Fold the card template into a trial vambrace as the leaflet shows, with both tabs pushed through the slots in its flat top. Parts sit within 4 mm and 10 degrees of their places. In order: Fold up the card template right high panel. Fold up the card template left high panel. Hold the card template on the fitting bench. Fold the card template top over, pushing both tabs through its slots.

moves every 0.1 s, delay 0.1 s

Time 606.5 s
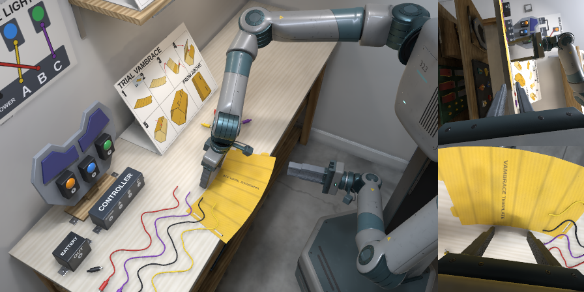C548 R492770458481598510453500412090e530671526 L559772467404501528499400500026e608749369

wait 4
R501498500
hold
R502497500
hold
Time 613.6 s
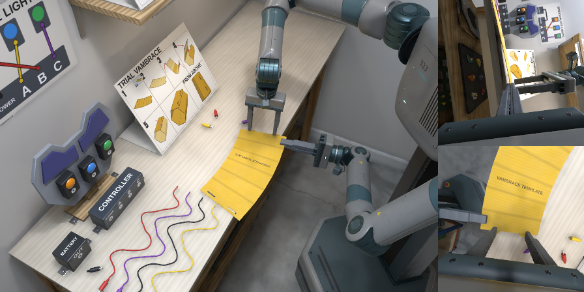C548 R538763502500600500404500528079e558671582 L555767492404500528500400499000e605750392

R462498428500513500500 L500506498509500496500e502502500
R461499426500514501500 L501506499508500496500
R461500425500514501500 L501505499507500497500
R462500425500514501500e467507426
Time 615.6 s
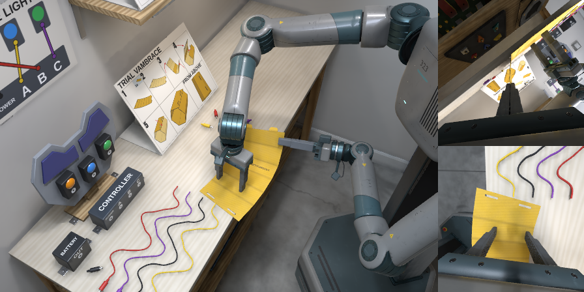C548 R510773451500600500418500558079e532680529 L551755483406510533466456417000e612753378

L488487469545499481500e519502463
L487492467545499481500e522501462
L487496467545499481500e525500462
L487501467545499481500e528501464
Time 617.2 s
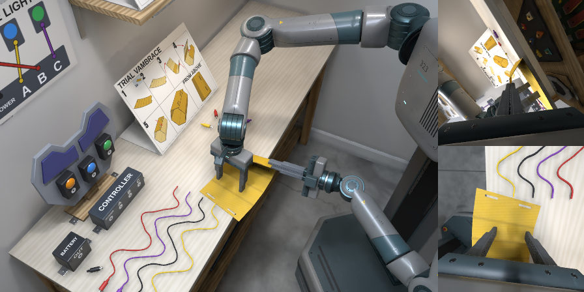C548 R510773451500600500418500557079e532680530 L541756462411509545489590459000e641759356

L518503536497494502500
L518512534497495503500
L516520531497496504500
L514524525497497504500
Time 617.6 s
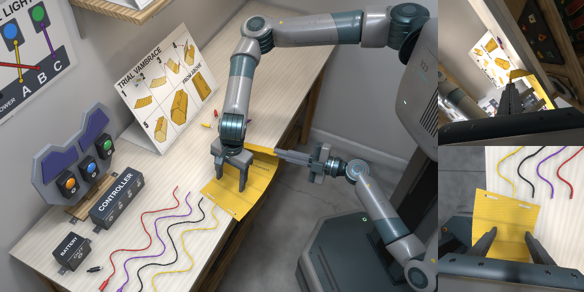C548 R510773451500600500418500558079e532680529 L547757473408508538490589455000e644763370

L511525518498498504500e514506522
L507518511496499503500
L503508504494500503500
L500494499488502503500
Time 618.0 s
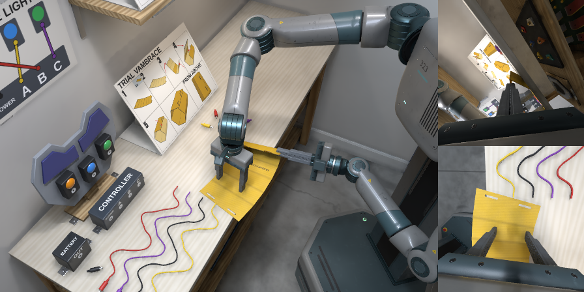C548 R510773451500600500418500558079e532680529 L550763479406505535487587453000e651766379

L498484496483503503500
L497479493479504504500
L496479492477504505500e471492482
L496482492476504506500e470491482
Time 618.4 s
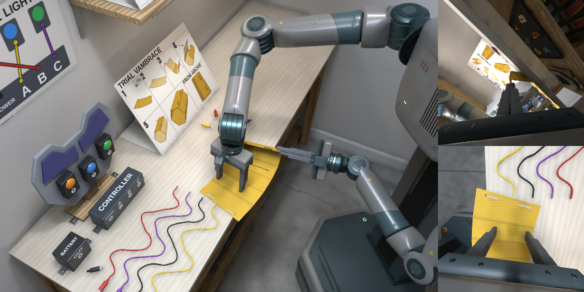C548 R510773451500600500418500558079e532680529 L549759478407507536482576438000e647765377

L497485494477504506500e471491484
L498489496481503505500e477492489
L499493498485502504500e482494493
L500496499
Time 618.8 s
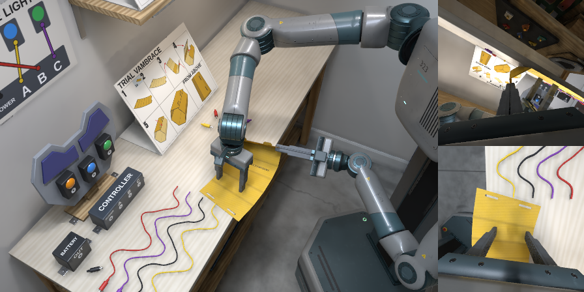C548 R510773451500600500418500558079e532680529 L548754476408510537475558422000e638763372

L500498499495501501500
hold
hold
hold
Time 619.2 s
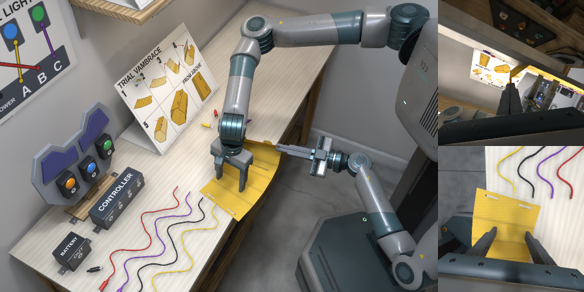C548 R510773451500600500418500557079e532680529 L548754475408510537473553419000e636762371

L501499500499500500500
L500499500498501500500
L500498499497501500500
L500498499498500501526
L500499500498500500500
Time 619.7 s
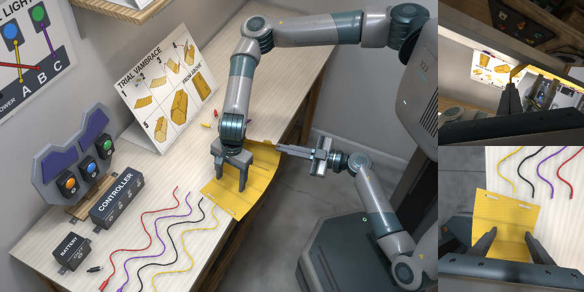C548 R510773451500600500418500557079e532680529 L548754475408510537473551418000e635762371

L501500500499500500500
L501499500
R502501501 L502499499
R502495501 L508498496
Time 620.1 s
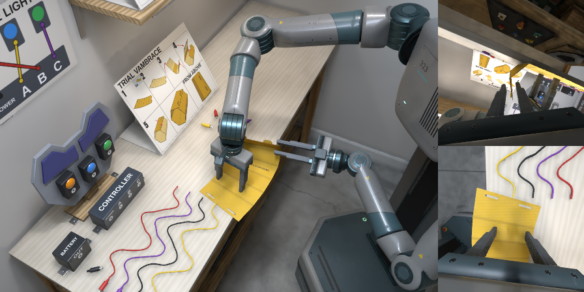C548 R510773451500600500418500557079e532680529 L548754475408511537473550418026e635762371

R502488502499498500500 L514498492501500500500
R501481504496492499500 L520499485503501499500e514499481
R500477507493484499500 L520502476507502497500e517496470
R499482511489473498500 L507509462515504493500e515489452
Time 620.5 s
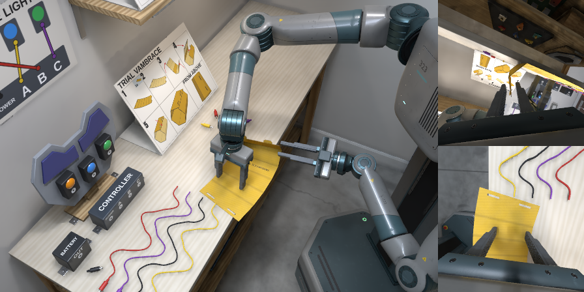C548 R510769452500600498416502554079e532679531 L552753473408511538473552419026e638762369

R497488515485464497460 L490517449524506489500e513483439
R497494518482458497460 L474523439531507486500e512477432
R497497520481456496460 L466525434534508484500
R498497521480454497461 L463525432536509483500
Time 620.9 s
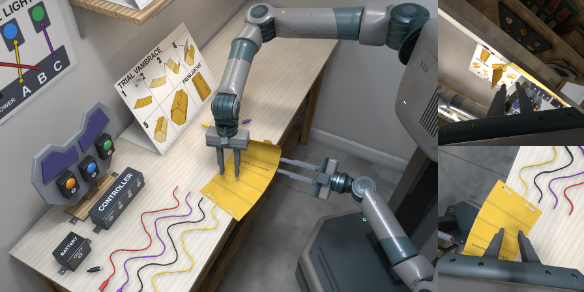C548 R509766457507598483402510517038e535678543 L548759457412511546476574437026e643758352

R499497522480454497500 L462525431536509483500
R500496522479454497500 L463526431536509483500
R500496523479454497500 L465526433535509483500
R501496524480454497500 L471522441530508485500e515507511
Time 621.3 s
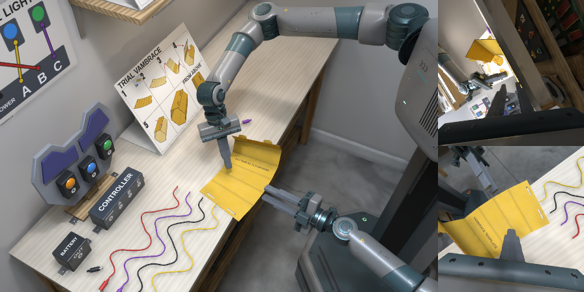C548 R508765464523592469407512465000e540682552 L535767436419506558488595473026e651753339

R502497525481456497500 L477516453525506488500e501504507
R507499525484464497500 L485508470516503493500e495501503
R512502526488473498500 Le496501502
R516506524493483499500
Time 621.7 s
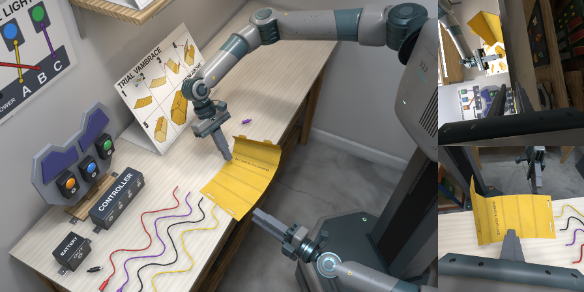C548 R509765472541584466433503426000e541686552 L527773421424501565500600499026e655755342

R516509520 L501499499
R512513513
R507516506
R503514502
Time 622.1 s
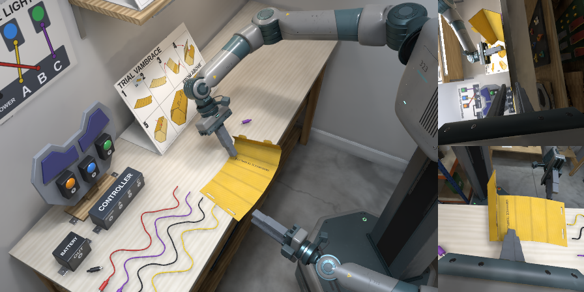C548 R513768478545583467441500419000e543689555 L527773421424500564500600500026e654755342

R502511500
R501507500
hold
hold
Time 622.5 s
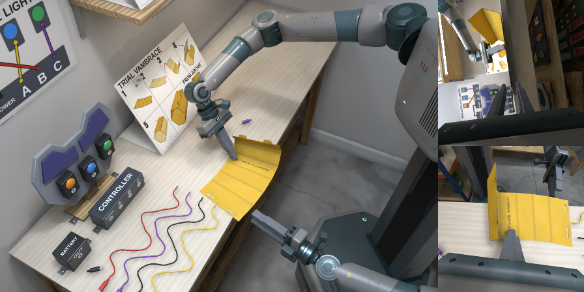C548 R513771478545583467441500419000e544690555 L527773421423500564500600500026e654755342

hold
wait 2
L496499504
L490499508
L484499513
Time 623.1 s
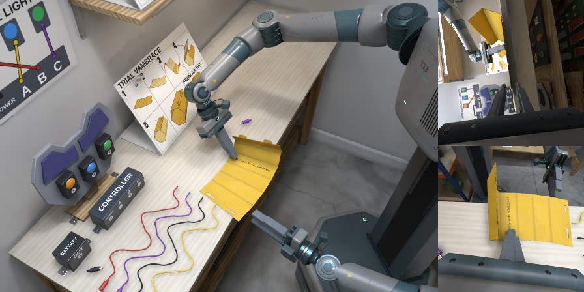C548 R513771478546583467441500419000e544691555 L527773421423500564500600500026e654755342

L481499516
L482499515
L486499512
L491500507
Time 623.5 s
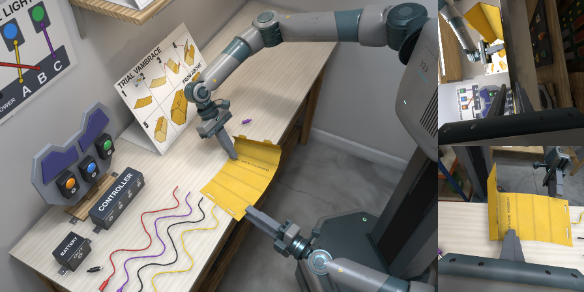C548 R513771478546583467441500419000e544691555 L521773425424500564500600500026e648756346

L496499504
hold
L500499500500500500474
hold
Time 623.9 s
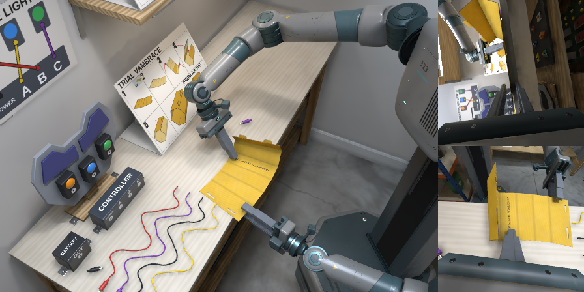C548 R513771478546583467441500419000e544691555 L519773427423500564500600500026e646756347

hold
L501499500
hold
hold
L501494500495500504500
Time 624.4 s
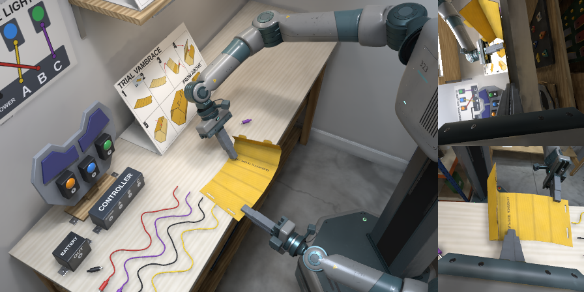C548 R513771478546583467441500419000e544691555 L519773427423500564500600500001e645756347

L501488501489500508500
L502479502480500513500
L503472504472500517500
R502502500 L504467507467501521500
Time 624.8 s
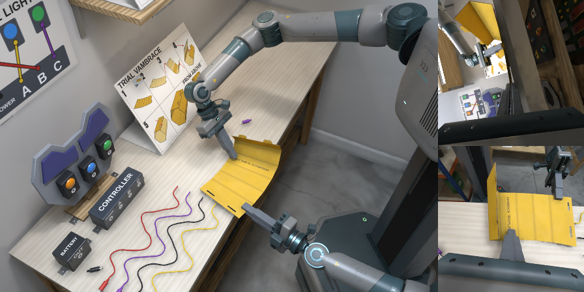C548 R513771478546583467441500419000e544691555 L519769427423502564491599486001e645755344

L505465510464501523500
L507465513463502523500
L509465516463502523500
L511467519462502523500
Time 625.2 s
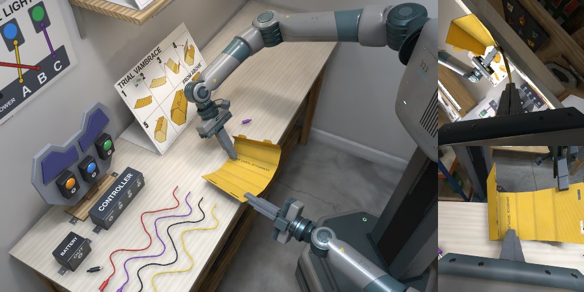C548 R513771478545583467441500419000e544691555 L521758430422508562469581450001e634743330

L512469521462502523500e440447480
L514472523462503522500
L515475525462503522500
L516478528461503522500
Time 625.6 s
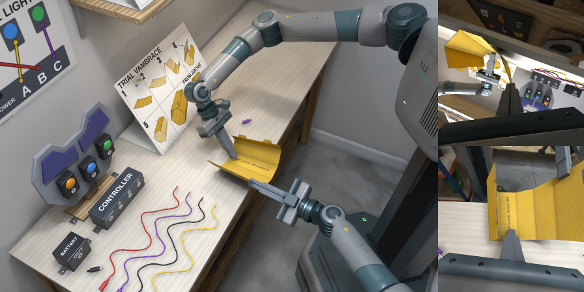C548 R513771478545583467441500419000e544691555 L524748437420513558452544424001e616726322

L517481530461503522500e450472518
L518484531461503522500e451476525
L518488531461503521500e453480531
L518491532461502521500e455485537
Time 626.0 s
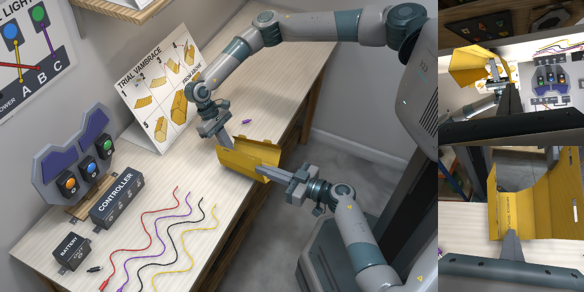C548 R513771478545583467441500419000e544690555 L530742446417516553445495416001e600718327

L518495531461502521500e458489542
L518498531461503521500e461490544
L517501528461503521500e464491545
L516504526462503521500e468492545
